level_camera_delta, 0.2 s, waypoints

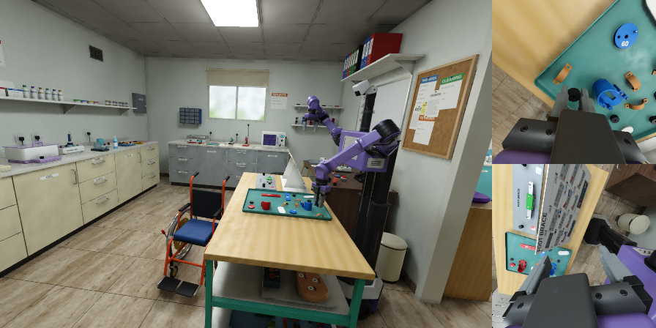R 500 62 1616, 0 100 0, 92 0 39, 94. L 440 458 1096, -1 100 1, -53 -1 85, 24. Base. Camera 523, 1 22 98, 100 -5 0

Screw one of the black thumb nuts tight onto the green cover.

R499500500 L405475445501411499476 B500500500
